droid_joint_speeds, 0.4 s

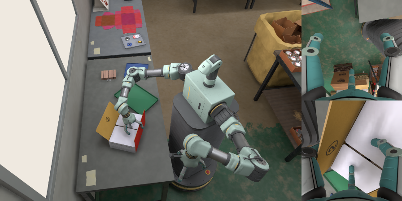R joints 76 39 -86 92 -114 101 -119, 468 -165 944, -25 21 -94, 71 -62 -33, 105, tips 0 -61 147, 52 30 147, -52 30 147. L joints 137 62 -111 112 -108 127 -87, 383 344 1240, 0 0 -100, 0 -100 0, 142, tips 0 82 147, 71 -41 147, -71 -41 147. Torso joints 447. Base. Camera 747 658 2345, -28 -56 -78, -89 45 -1

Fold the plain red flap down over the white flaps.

[0.11, -0.01, -0.13, -0.10, -0.24, -0.06, -0.03, 0.27, 0.000, 0.000, 0.000, 0.000, 0.000, 0.000, 0.000, 0.000, 0.000, 0.00, 0.00, 0.00, 0.00, 0.00, 0.00, 0.00, 0.00, 0.000, 0.000, 0.000, 0.000, 0.000, 0.000, 0.000, 0.000, 0.000, 0.000, 0.000, 0.000, 0.000]
